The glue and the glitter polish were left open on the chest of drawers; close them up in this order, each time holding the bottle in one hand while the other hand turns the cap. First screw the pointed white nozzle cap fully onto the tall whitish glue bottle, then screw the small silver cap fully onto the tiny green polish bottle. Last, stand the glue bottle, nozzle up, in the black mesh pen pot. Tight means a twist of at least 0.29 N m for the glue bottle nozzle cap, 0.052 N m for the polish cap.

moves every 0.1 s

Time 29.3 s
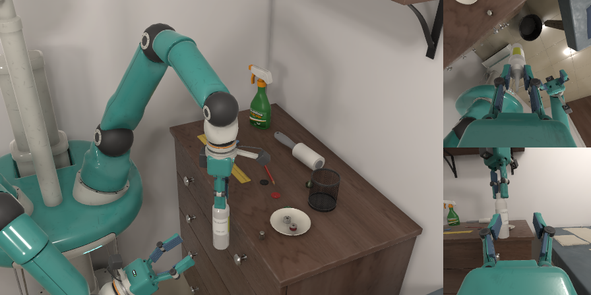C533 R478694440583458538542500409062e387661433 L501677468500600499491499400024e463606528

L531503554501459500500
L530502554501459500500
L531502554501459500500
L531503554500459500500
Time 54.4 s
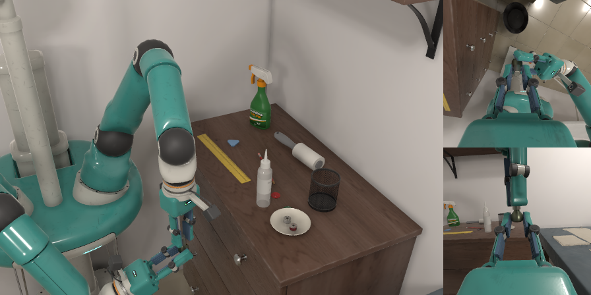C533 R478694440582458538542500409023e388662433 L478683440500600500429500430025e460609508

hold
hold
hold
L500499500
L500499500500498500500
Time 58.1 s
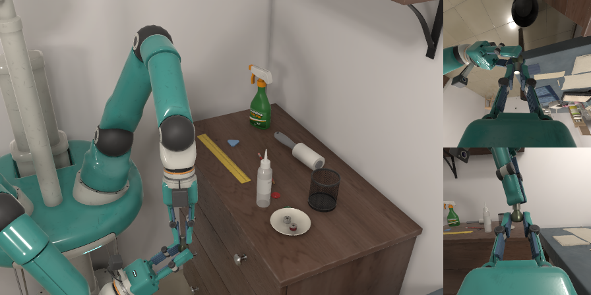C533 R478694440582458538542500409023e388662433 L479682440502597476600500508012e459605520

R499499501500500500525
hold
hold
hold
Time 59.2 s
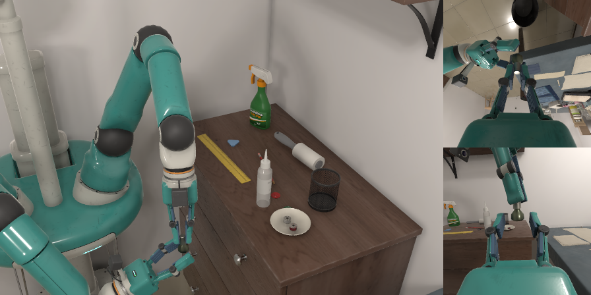C533 R478694440582458538542500409048e387662433 L478682440502597476600500508012e459605520

L506487507
L514484517500499500500
L525486530500498500500
L535490540500497500500
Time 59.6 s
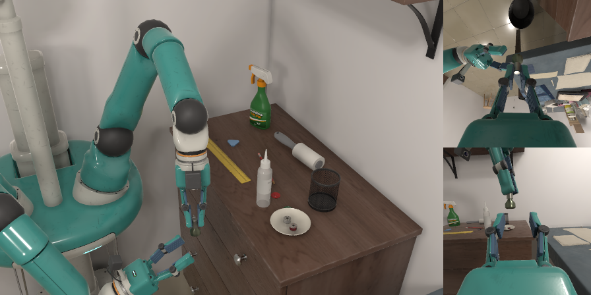C533 R478694440582458538542500409048e387662433 L487676449502597475599500510012e458604527

L541495545500497500500
L543498548501497500500
L543499549501496499500
L543499549501496499500
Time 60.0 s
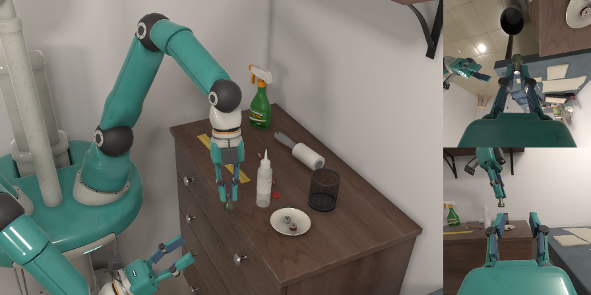C533 R478694440582458538542500409048e387662433 L506676470503597476599500516012e458603537

L544499549501497499500
L544499548501497500500
L544499548501496500500
L544500548501496499500
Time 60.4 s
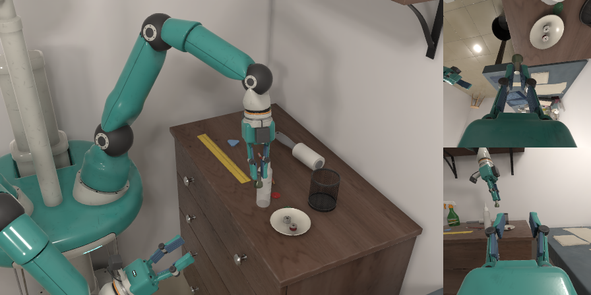C533 R478694440582458538542500409048e387661433 L525676492504597476598501521012e461604541

L544500549500497499500
L544499549500497500500
L544499548501496500500
L544500548501496499500
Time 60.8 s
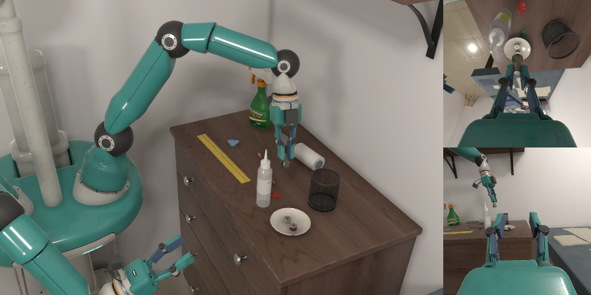C533 R478694440582458538542500409048e387661433 L544676513506597476597501526012e469609542

L544500548501496499500
L541506545500497500500
L535517538500497500500
L527532528500496499500
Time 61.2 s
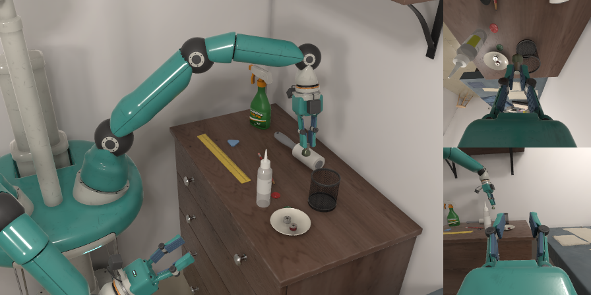C533 R478694440583458538542500409048e387661433 L561681531507597476595501530012e483621544

L518546519501496499500
L511555513501497499500
L508557509500497500500
L505548505
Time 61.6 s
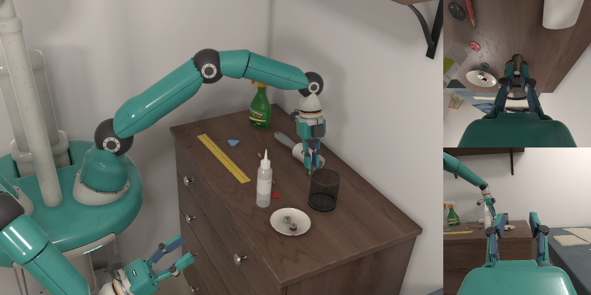C533 R478694440582458538542500409048e387661433 L566705537508597477594501535012e490630547

L502535503500499499500
L500521501
L500510500
L500503500500500500523
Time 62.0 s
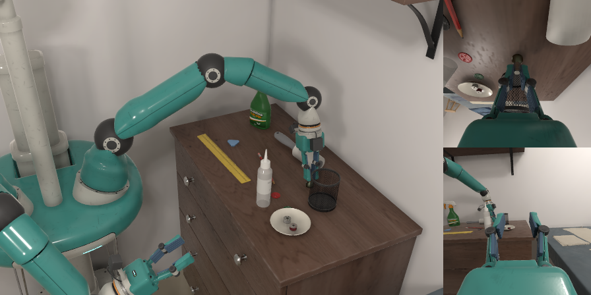C533 R478694440582458538542500409048e387661433 L566713537509597477594500535012e493634548

hold
hold
hold
hold
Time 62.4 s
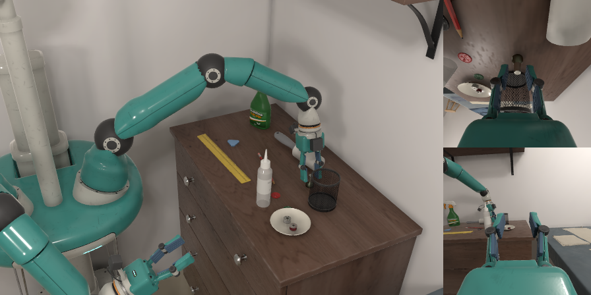C533 R478694440582458538542500409048e387662433 L566714537509597477594500535036e493634548

hold
hold
hold
L499492499500499500504
L498482497500498500528
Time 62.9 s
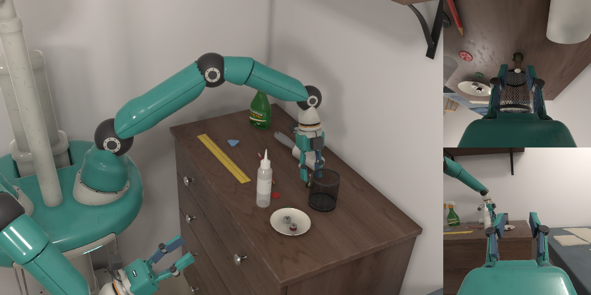C533 R478694440582458538542500409048e387662433 L566712537509597477593500536038e492633547

L494468491499496499500
L490457484498493498500
L486449478498489498500
L482447473497487498500
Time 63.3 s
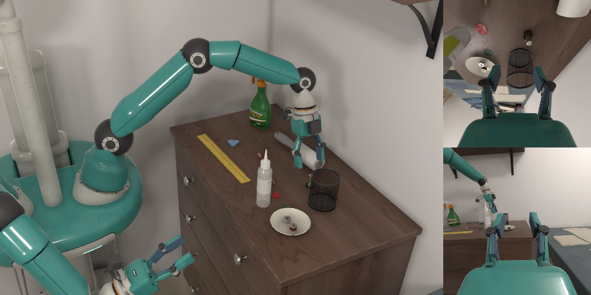C533 R478694440582458538542500409048e387662433 L561693529515596476588498548064e484622545

L477451471497487498500
L472459471496487498500
L463472472496487497500
L455484476496487497500
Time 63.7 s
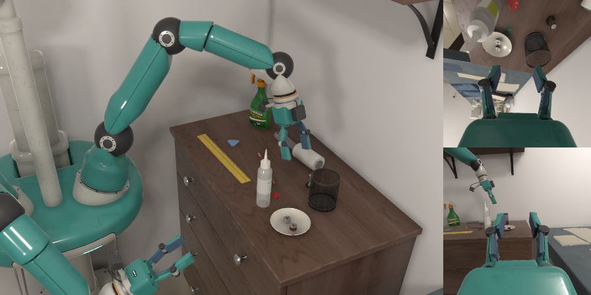C533 R478694440582458538542500409048e388662433 L547678516524594475576497565064e467608544

L453491487495487498500
L457494500495489499500
L468496509496492499500
L481496512498495499500
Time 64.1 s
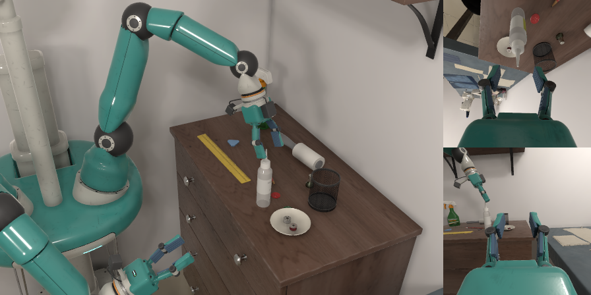C533 R477694440582458538542500409048e388662433 L531675516531591474565499576064e448600549

L492497508499497500500
L498499503
hold
hold
hold
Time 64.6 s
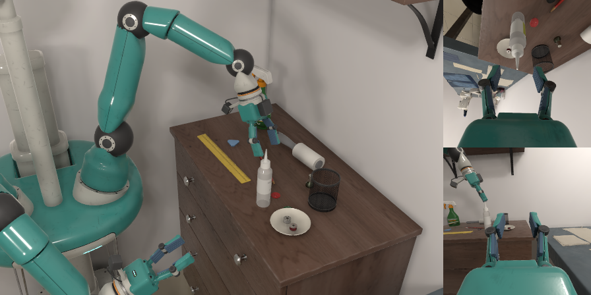C533 R478694440582458538542500409048e387662433 L529675517532591474564500577064e445599549

hold
L500505501
L500513501500500500492
L500525501
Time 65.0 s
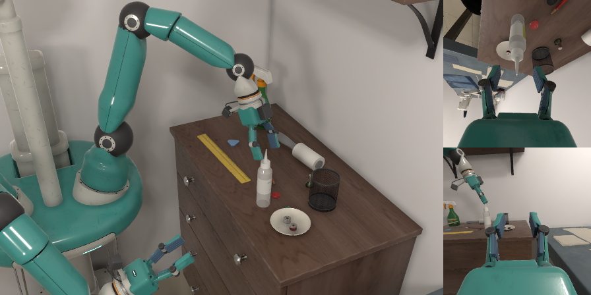C533 R478694440582458538542500409048e387662433 L530680517532591474564500577063e446599549

L500533500
L499534500
L499529501
L500518501
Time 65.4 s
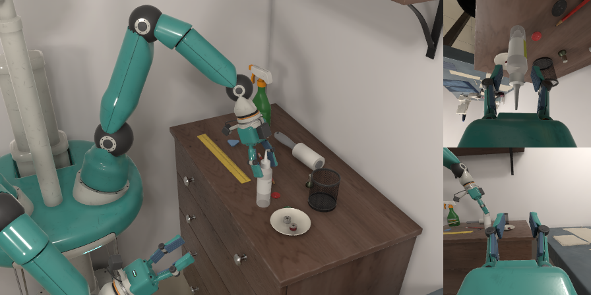C533 R478694440582458538542500409048e387661433 L529694517531591474564500577056e452601548

L500508500
hold
hold
L500498501500500500478
hold
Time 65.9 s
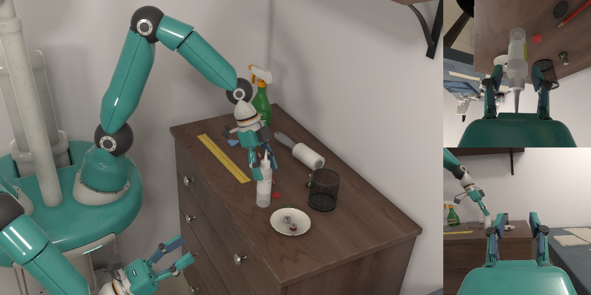C533 R478694440582458538542500409048e387662433 L529695517531591474564500577056e453602547

hold
hold
hold
hold
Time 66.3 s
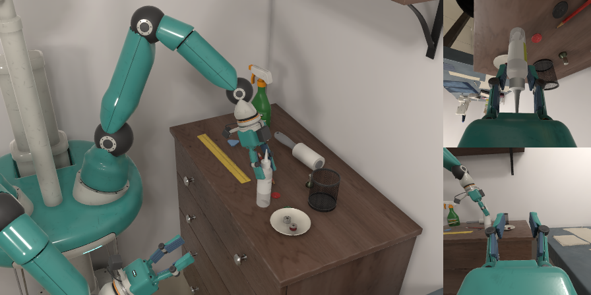C533 R478694440582458538542500409048e387662433 L530695517531591474564500577039e453602547

hold
L499499500500500500494
hold
hold
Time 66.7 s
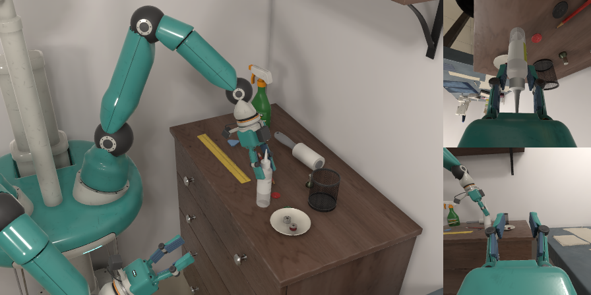C533 R478694440582458538542500409048e387662433 L529695517532591474564500577038e453602547

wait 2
L500496500
L500485500
L500475501
L499473501
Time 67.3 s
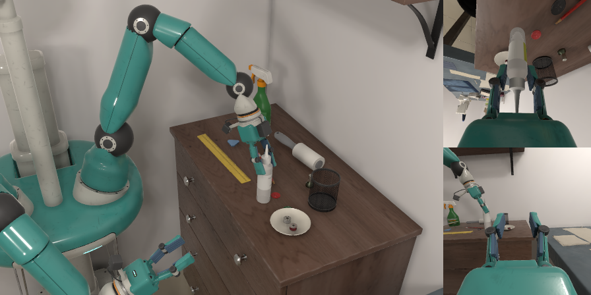C533 R478694440582458538542500409048e387662433 L529690517531591474564500577038e450601548

L500477500
R500499500 L501487500
hold
L500498501
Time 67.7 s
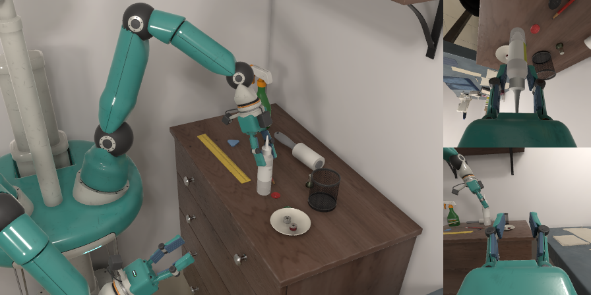C533 R478694440582458538542500409048e387662433 L530684517531591474564500577038e448600548

hold
hold
hold
L507492500500499500500
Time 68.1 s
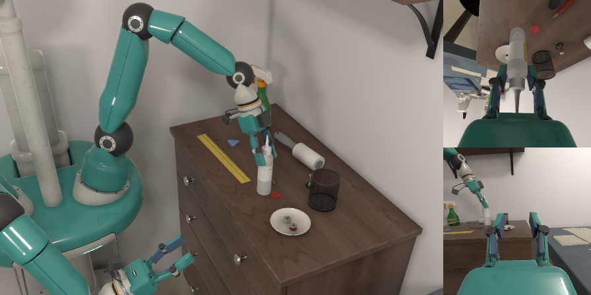C533 R478694440582458538542500409048e387662433 L530684517531591474564500577038e448600548

L516482500500497500500
L527470500500493501500
L538462501500490500500
L547462501500489500500
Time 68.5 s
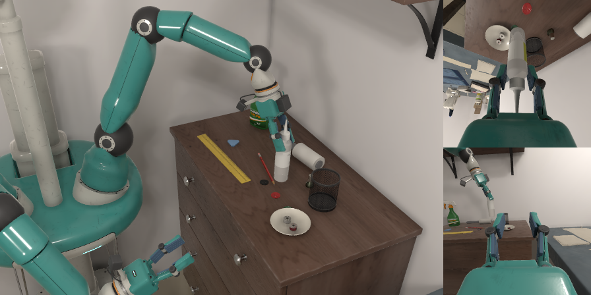C533 R478694440582458538542500409048e387662433 L544670518533592478554500584038e454602547

L551470501500489500500
L555485500500489499500
L555498500500489498500
L544503501499492498500
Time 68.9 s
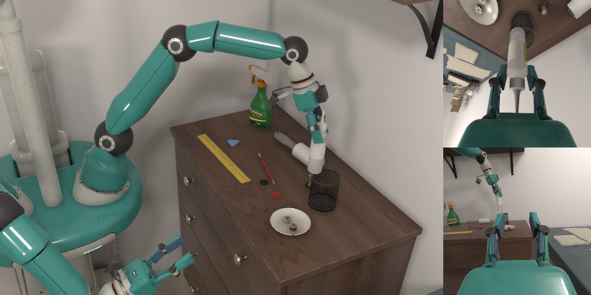C533 R478694440583458538542500409048e387661433 L567666518536592484540500591038e473612541

L529503501499495498500
L513500501
L503498501500499499500
hold
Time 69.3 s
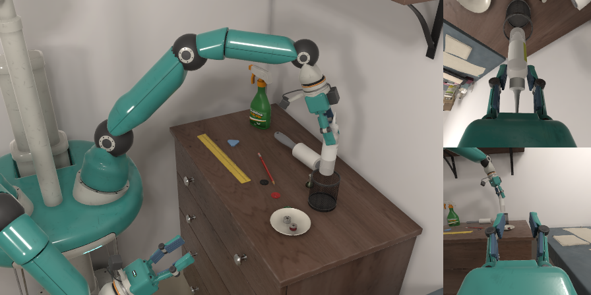C533 R478694440582458538542500409048e387662433 L572667518538591485537500593038e479617539

hold
L500504501
L500512501
L500524500
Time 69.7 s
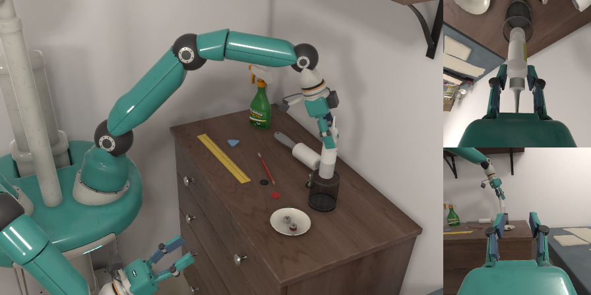C533 R478694440582458538542500409048e387662433 L572671518538591485537500593038e479617539

L500534500
L500541501
L500541501
L499533501
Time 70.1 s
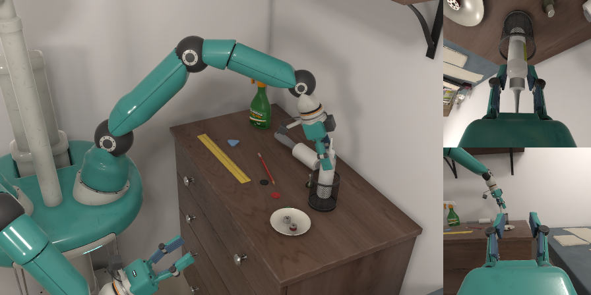C533 R478694440582458538542500409048e387662433 L572689518538591484537500593038e481619540

L499522501
L499511500
L499504500500500500518
L499501500
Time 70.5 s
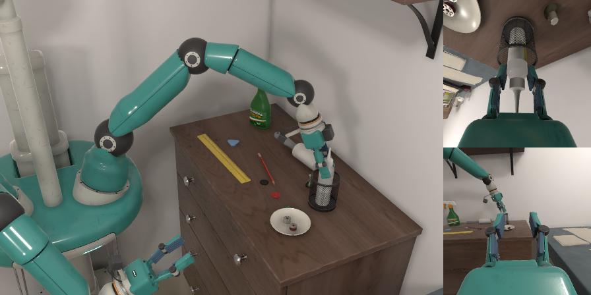C533 R478694440582458538542500409048e387662433 L572694518538591485537500593038e482620540

hold
hold
hold
hold
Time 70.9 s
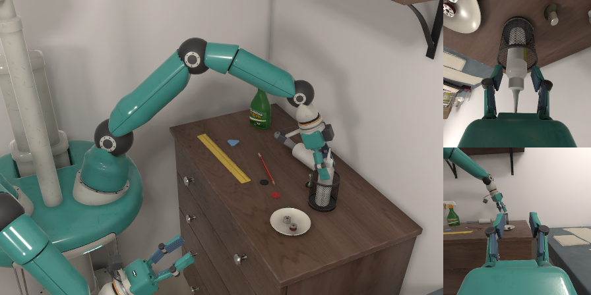C533 R478694440582458538542500409048e387662433 L572694518538591485537500593056e483620540

hold
hold
L499490501500500500504
L497480501
L491468502
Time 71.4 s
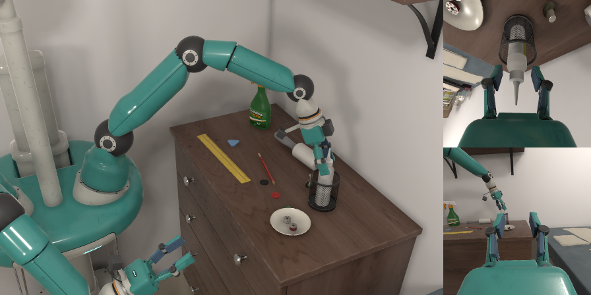C533 R478694440582458538542500409048e387662433 L571689518538591485537500593059e481619540

L485458503500500500516
L475456504
L467460504
L470470504
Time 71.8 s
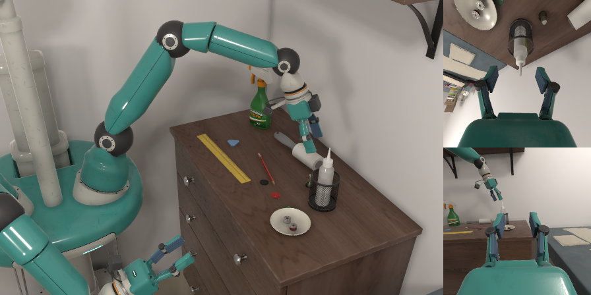C533 R478694440582458538542500409048e387662433 L560671519538591485537500593072e470610543

L480480503
L491491501
hold
hold
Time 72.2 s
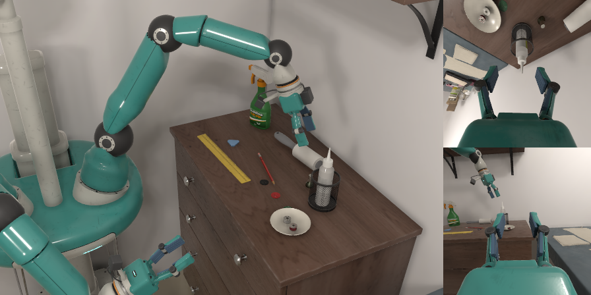C533 R478694440582458538542500409048e387662433 L556668520538591485537500593072e464606544

L500499501
hold
hold
hold
